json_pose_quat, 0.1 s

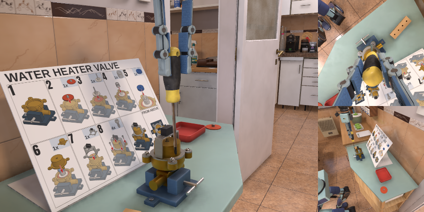R 437 259 1118, -1 0 -100, 49 87 0, 33. Base. Camera 240 718 1157, 44 -87 -23, -90 -44 -3
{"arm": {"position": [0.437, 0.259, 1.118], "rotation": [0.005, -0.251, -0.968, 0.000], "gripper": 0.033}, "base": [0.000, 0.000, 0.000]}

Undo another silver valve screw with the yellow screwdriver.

{"arm": {"position": [0.431, 0.257, 1.119], "rotation": [0.001, -0.477, -0.879, 0.001], "gripper": 0.023}}
